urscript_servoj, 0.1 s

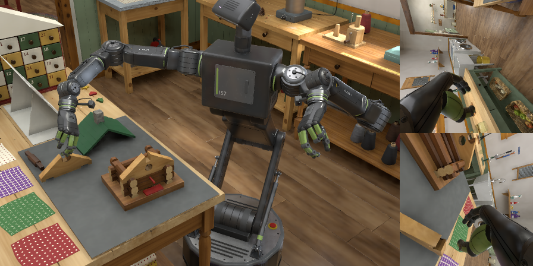R joints 109 76 -117 80 121 -39 -82, 559 -486 139, 47 -27 -84, 51 86 0, 39, tips 15 20 124, 24 73 125, 6 73 125, -10 40 66, -22 39 60. L joints 59 73 -23 127 58 -94 -9, 444 394 310, 35 61 -71, -86 50 0, 35, tips 15 -22 124, 24 -72 126, 6 -72 125, -10 -40 66, -21 -39 59. Torso joints 366. Base. Camera 1560 492 1049, -77 -34 -54, -40 92 0
servoj([1.8975, 1.3209, -2.0337, 1.3909, 2.1178, -0.6871, -1.4260]) # right
rq_move(152) # right
set_thumb([0.015, 0.020, 0.124]) # right
set_index([0.024, 0.073, 0.125]) # right
set_middle([0.006, 0.073, 0.125]) # right
set_ring([-0.010, 0.040, 0.066]) # right
set_little([-0.022, 0.039, 0.060]) # right
servoj([1.0362, 1.2758, -0.4036, 2.2233, 1.0070, -1.6331, -0.1598]) # left
rq_move(162) # left
set_thumb([0.015, -0.022, 0.124]) # left
set_index([0.024, -0.072, 0.126]) # left
set_middle([0.006, -0.072, 0.125]) # left
set_ring([-0.010, -0.040, 0.066]) # left
set_little([-0.021, -0.039, 0.059]) # left
set_torso([0.366])
set_base([0.000, 0.000, 0.0000])

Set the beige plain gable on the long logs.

servoj([1.8463, 1.3402, -2.0085, 1.3398, 2.1781, -0.7026, -1.5282]) # right
rq_move(151) # right
set_index([0.024, 0.074, 0.125]) # right
set_middle([0.006, 0.074, 0.125]) # right
set_ring([-0.010, 0.041, 0.065]) # right
set_little([-0.021, 0.039, 0.059]) # right
servoj([1.0373, 1.2751, -0.4038, 2.2228, 1.0072, -1.6339, -0.1601]) # left
set_middle([0.007, -0.073, 0.125]) # left
set_little([-0.021, -0.039, 0.060]) # left
set_base([0.000, 0.000, 0.0006])
